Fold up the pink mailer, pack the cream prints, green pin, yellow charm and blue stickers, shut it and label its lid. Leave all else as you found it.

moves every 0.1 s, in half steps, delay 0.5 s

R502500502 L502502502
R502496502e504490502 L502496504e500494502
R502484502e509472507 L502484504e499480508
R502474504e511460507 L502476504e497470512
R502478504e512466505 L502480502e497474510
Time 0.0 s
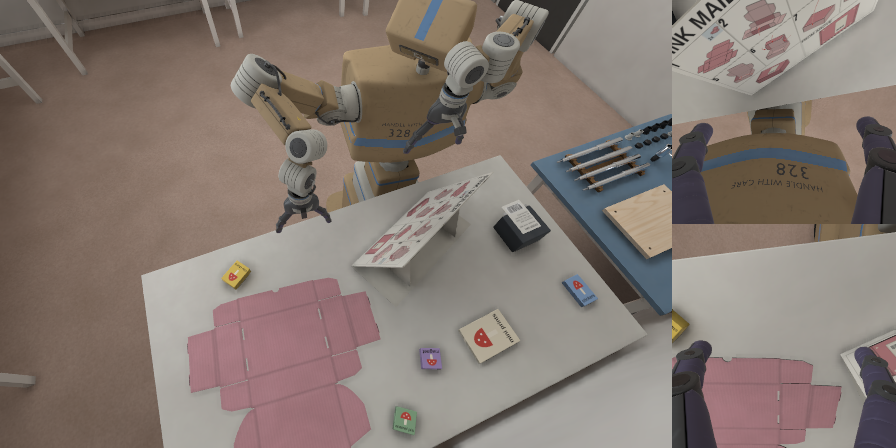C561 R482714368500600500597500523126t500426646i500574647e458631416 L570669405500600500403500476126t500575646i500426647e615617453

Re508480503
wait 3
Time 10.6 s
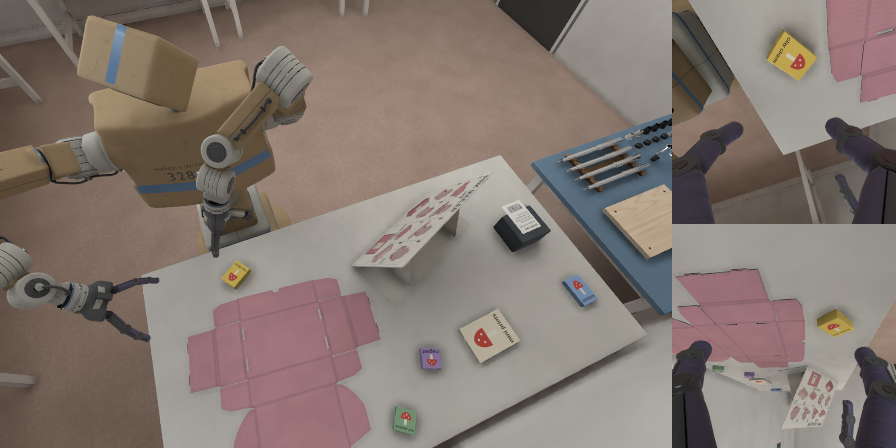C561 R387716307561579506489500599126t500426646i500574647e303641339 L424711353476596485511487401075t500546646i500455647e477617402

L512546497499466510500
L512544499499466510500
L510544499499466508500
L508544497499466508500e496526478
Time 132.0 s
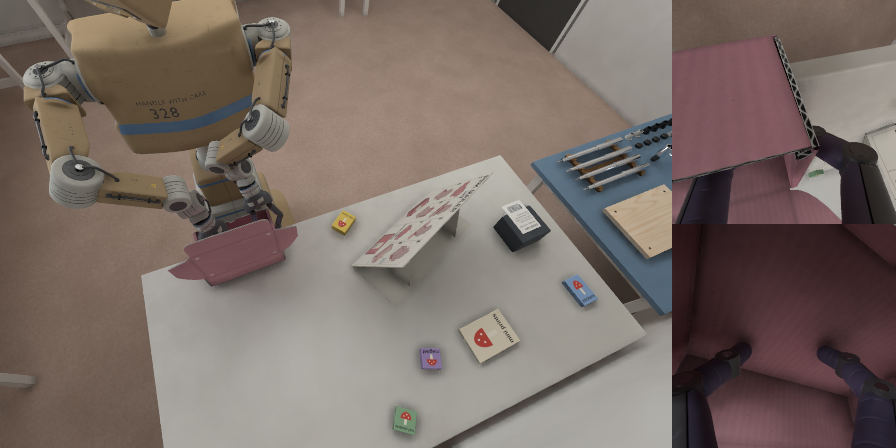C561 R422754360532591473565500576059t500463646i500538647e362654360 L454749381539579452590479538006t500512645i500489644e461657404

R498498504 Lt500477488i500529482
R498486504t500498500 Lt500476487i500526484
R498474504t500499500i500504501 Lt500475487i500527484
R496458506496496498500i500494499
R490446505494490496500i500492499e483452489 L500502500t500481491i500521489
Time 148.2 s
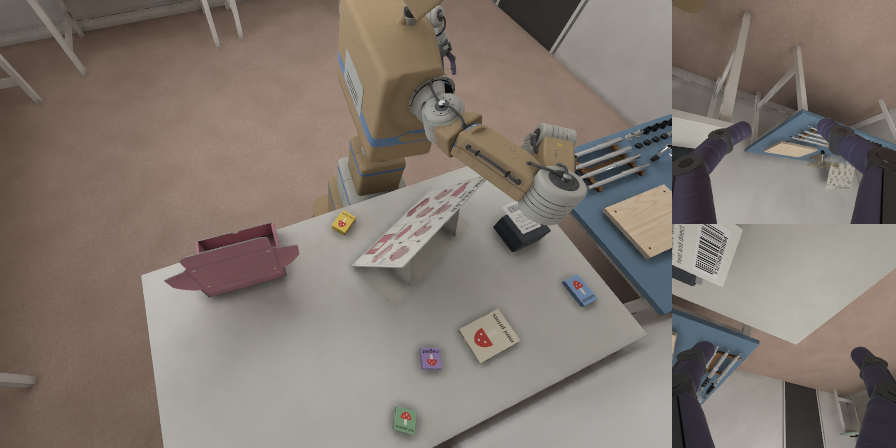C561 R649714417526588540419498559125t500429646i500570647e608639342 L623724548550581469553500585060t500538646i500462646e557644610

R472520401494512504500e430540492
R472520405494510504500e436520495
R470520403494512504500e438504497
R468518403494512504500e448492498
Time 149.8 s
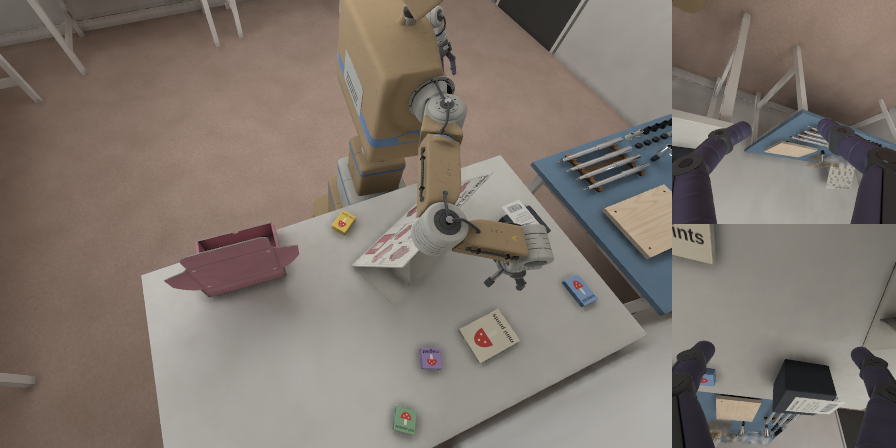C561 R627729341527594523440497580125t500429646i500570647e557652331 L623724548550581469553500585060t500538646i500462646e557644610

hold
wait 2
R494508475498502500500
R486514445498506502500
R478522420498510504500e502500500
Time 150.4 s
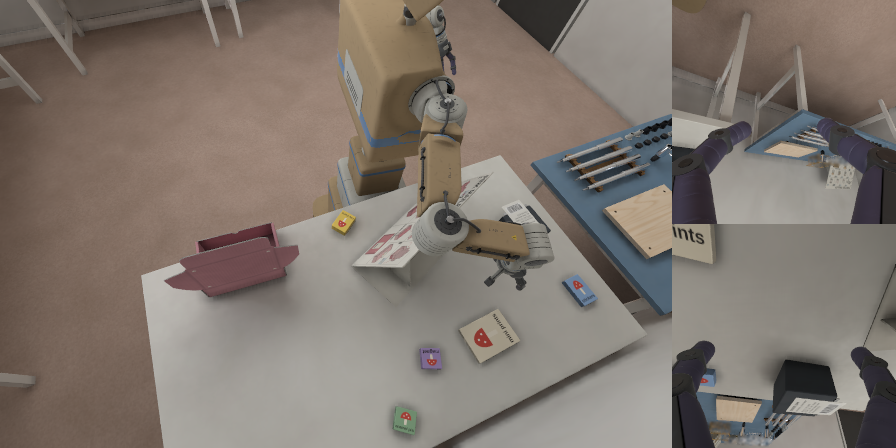C561 R627729341526594523440498580125t500429646i500570647e557652331 L623724548550581469553500585060t500538646i500462646e557644610

R475526408496512504500e508502499
R472526397494514504500
R472524397494514502500
R474526402494512502500
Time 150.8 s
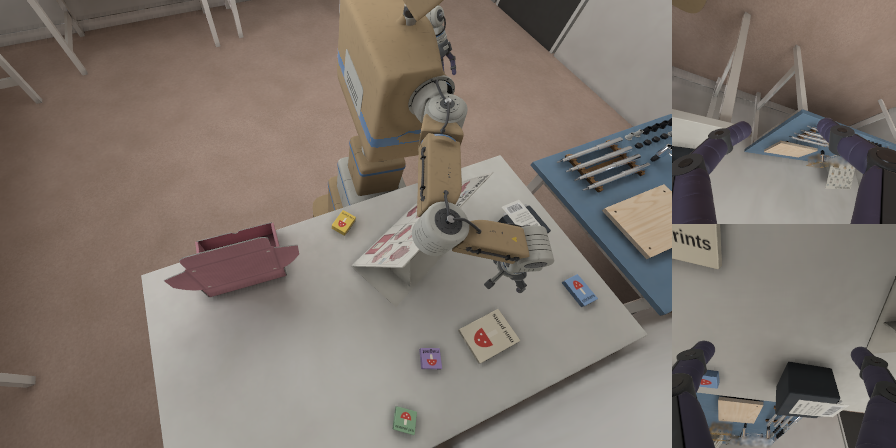C561 R627730337527594522441498581125t500429646i500570647e557651331 L623724548550581469553500585060t500538646i500462646e557644610

R477524408494512504500
R482522424496512504500
R487520443496510504500
R492514469
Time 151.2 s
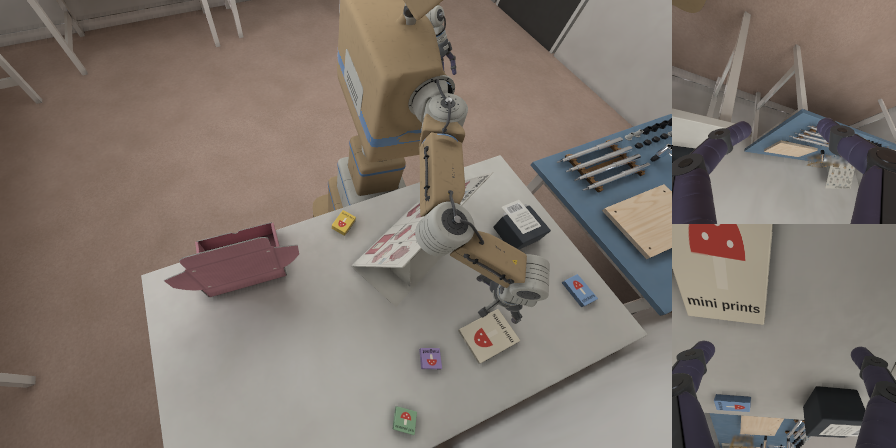C561 R621735317526595518448498586125t500429646i500570647e559651331 L623724548550581469553500585060t500538646i500462646e557644610

hold
hold
hold
R510520505
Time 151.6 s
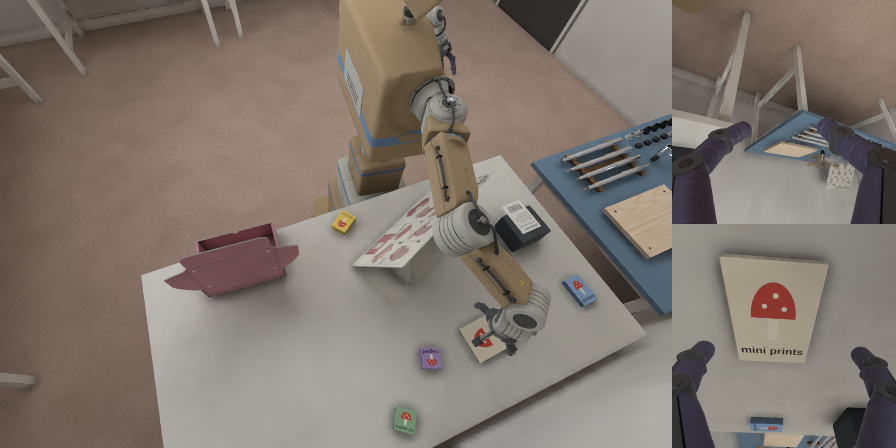C561 R617740299525596514456499590125t500429646i500570647e569650330 L623724548550581469553500585060t500538646i500462646e557644610

R519540508
R521550510
R518550505
R514542501498500498500
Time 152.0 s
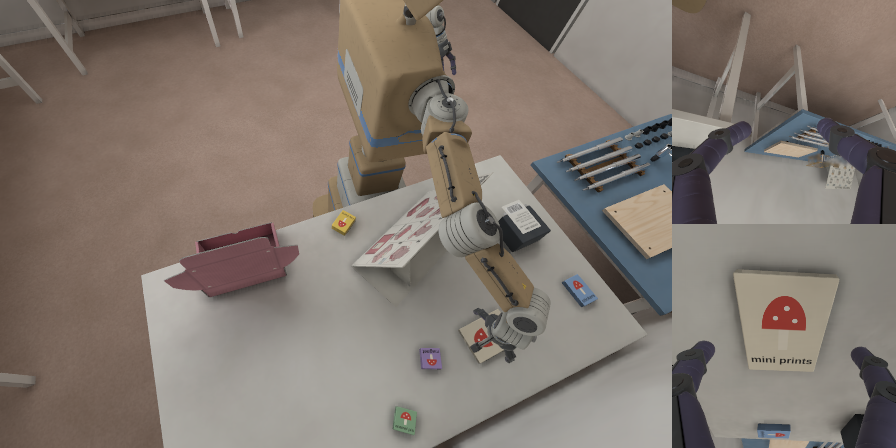C561 R616741296525596512457500590125t500429646i500570647e572650330 L623724548550581469553500585060t500538646i500462646e557644610

R508532503
R497522510500500500500
hold
hold
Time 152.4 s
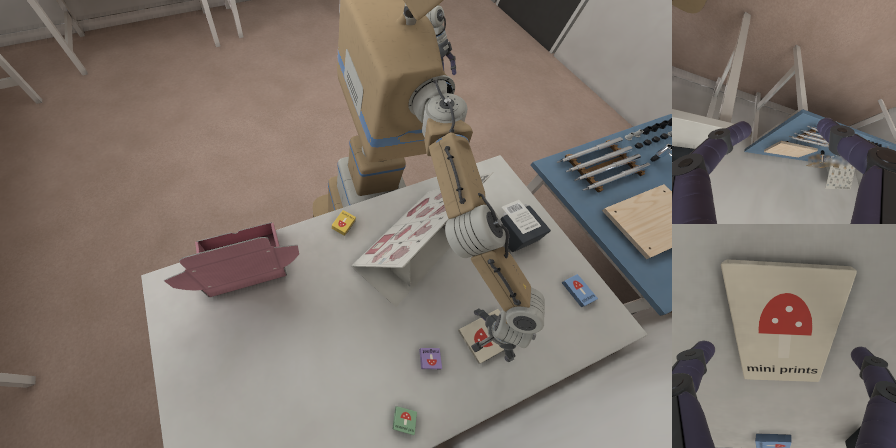C561 R620749298524596512457499590125t500429646i500570647e576652331 L623724548550581469553500585060t500538646i500462646e557644610

hold
hold
hold
hold
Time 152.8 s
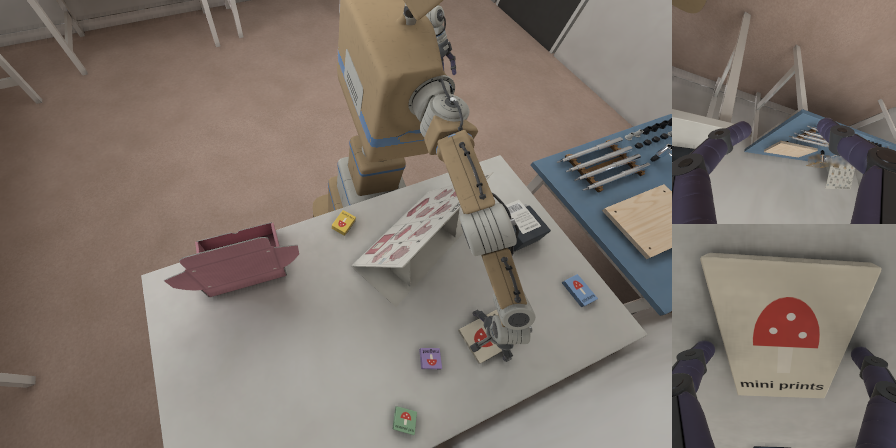C561 R622755299524596512457500590125t500429646i500570647e582651332 L623724548550581469553500585060t500538646i500462646e557644610

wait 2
R498500500t500507500i500495500
hold
Ri500495500
Rt500502500i500495500
Rt500502500i500495500
Rt500502500i500495500
Rt500503500i500495500
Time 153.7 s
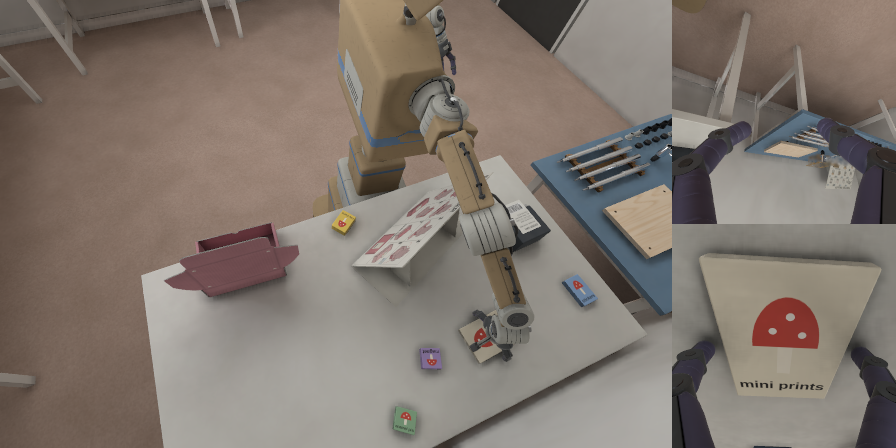C561 R622755298525596512457500590122t500430646i500569647e581651332 L623724548550581469553500585060t500538646i500462646e557644610

Rt500503500i500495500
Rt500503500i500501500
Rt500500501i500499500
Rt500506501i500488501
Rt500514502i500476501
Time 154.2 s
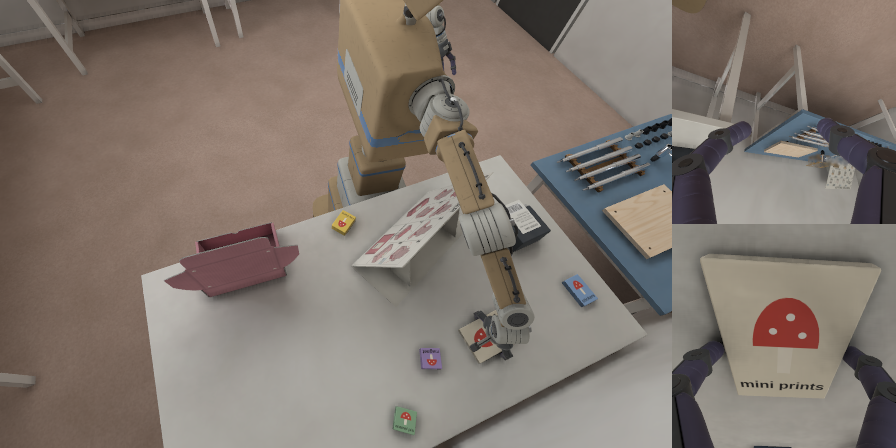C561 R622755298525596512457500590107t500437646i500561647e581651332 L623724548550581469553500585060t500538646i500462646e557644610

Rt500520501i500469500
hold
R498502500t500520501i500469499
hold
R498492500
R498472500
R498456500
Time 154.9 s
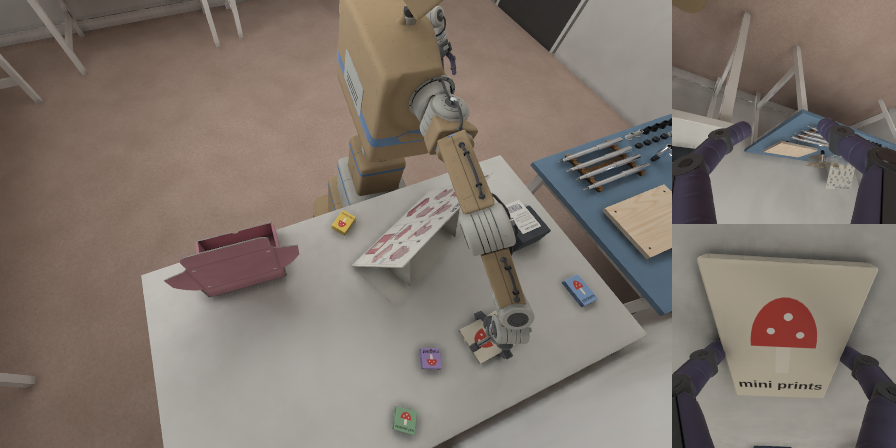C561 R622755298525596512457500590099t500441647i500557647e581651331 L623724548550581469553500585060t500538646i500462646e557644610

R498446500
R504450520
R516464553504496498500
R524470580504490496500
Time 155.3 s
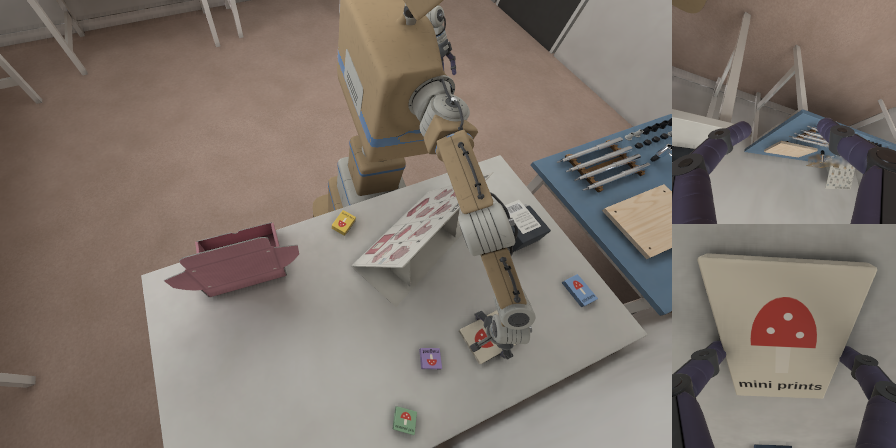C561 R621753298525596512457500590099t500441647i500556647e581651331 L623724548550581469553500585060t500538646i500462646e557644610

R525472592504488496500
R526470598504488496500
R526470600504486496500
R528472601504486496500
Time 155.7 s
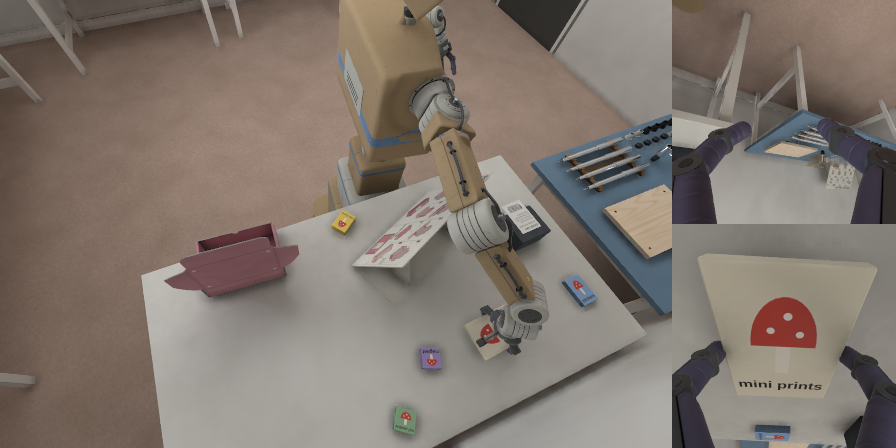C561 R622743301525596512457500590099t500441647i500556647e574646330 L623724548550581469553500585060t500538646i500462646e557644610

R528472601506486496500
R528474601506486496500
R530474603506486496500
R530476603504486498500
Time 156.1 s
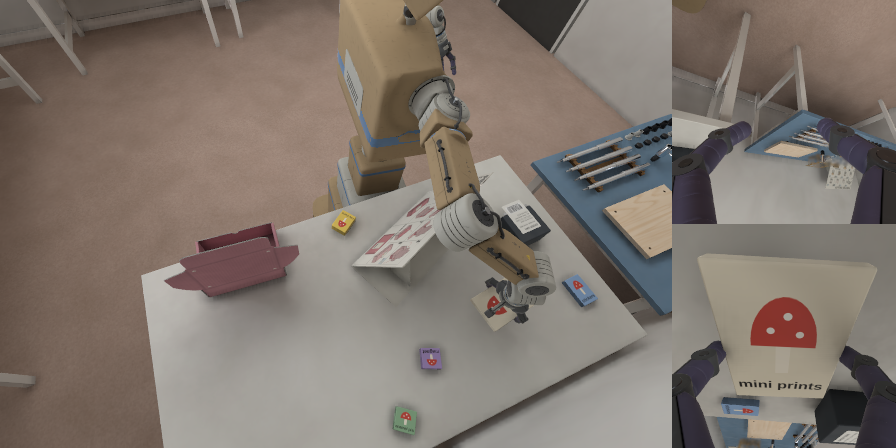C561 R628736321526595516449500586099t500441647i500556647e567642330 L623724548550581469553500585060t500538646i500462646e557644610

R528478603504486498500
R528480603504486498500
R528480599504486498500
R528482599504486498500
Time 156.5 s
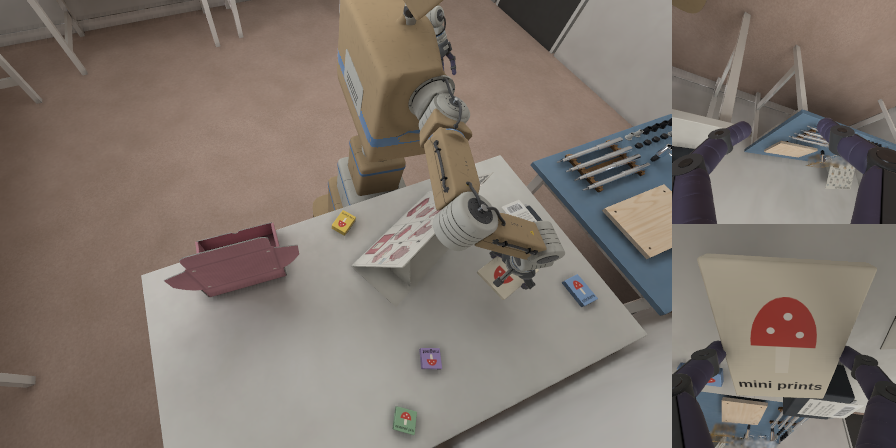C561 R635730343527594521440499580099t500441647i500556647e566641330 L623724548550581469553500585060t500538646i500462646e557644610

R526484602504486498500
R524484604504488498500
R522484602504488498500
R520486602502488498500
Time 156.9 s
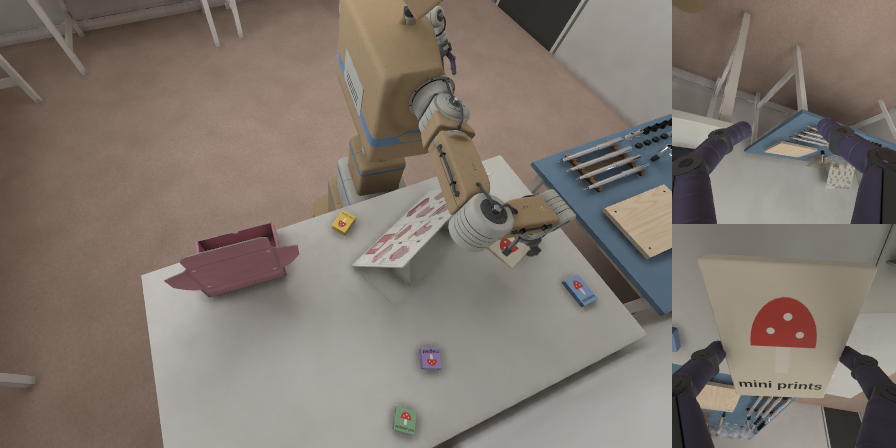C561 R642725365526593525432499574099t500441647i500556647e574642330 L623724548550581469553500585060t500538646i500462646e557644610

R517484606502488498500
R514484603504488496500e583506545
R510486603504490496500
R506484605502490496500
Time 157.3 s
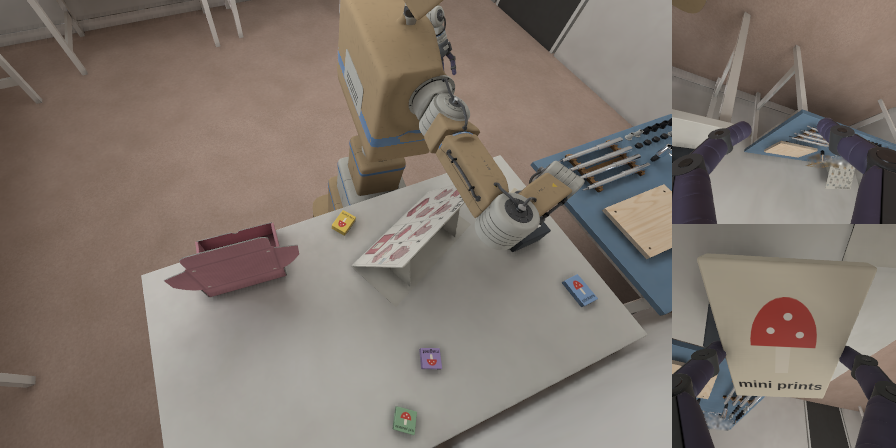C561 R648721388524592530426498567099t500441647i500556647e589645333 L623724548550581469553500585060t500538646i500462646e557644610

R499482606502490498500e579492569
R492482602502492498500
R486482595502494496500
R483482583502494496500
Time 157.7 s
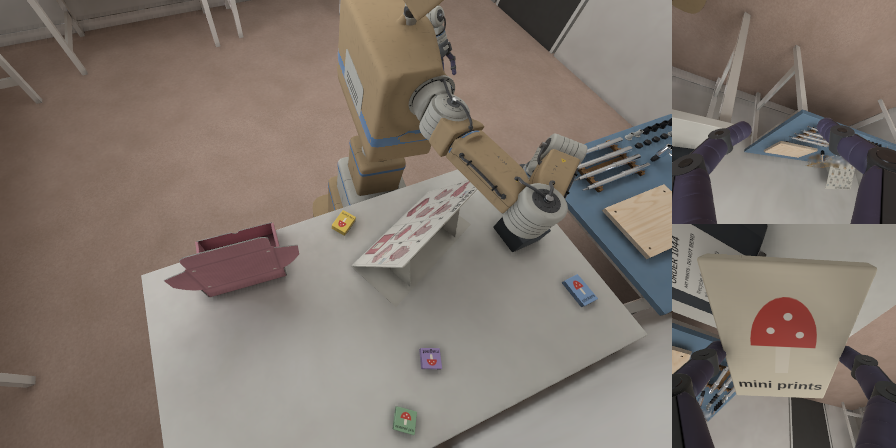C561 R653718411523591534420498560099t500441647i500556647e607648341 L623724548550581469553500585060t500538646i500462646e557644610

R485484567
R488490543
R493496517500498500500
hold
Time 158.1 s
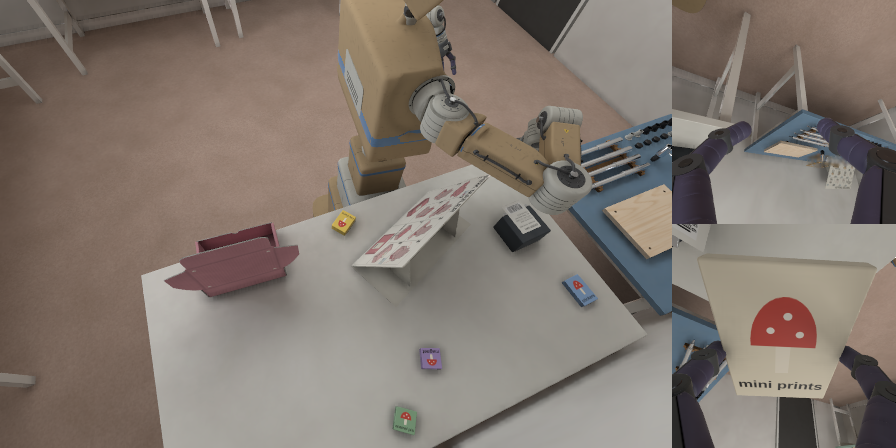C561 R653714434523590536416499555099t500441647i500556647e624647355 L623724548550581469552500585060t500538646i500462646e557644610

hold
hold
hold
hold
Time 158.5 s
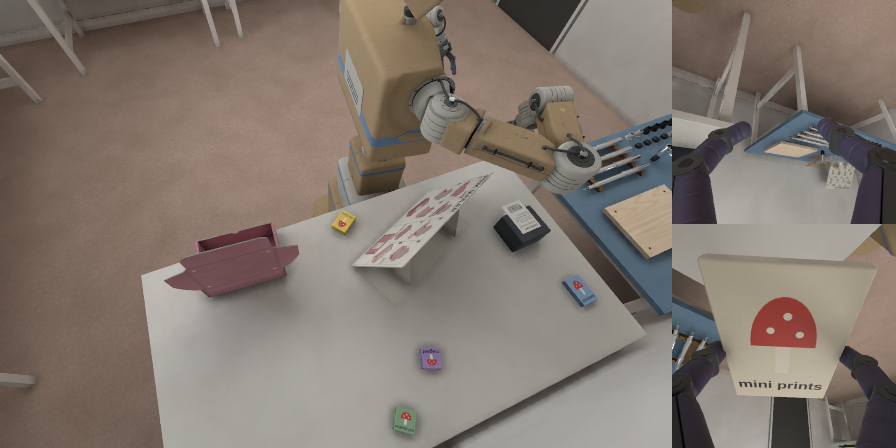C561 R650711446523590537415500553099t500441647i500556647e633646367 L623724548550581469553500585060t500538646i500462646e557644610

B497502498
B491507494
B484512489
B478516485
B473520481
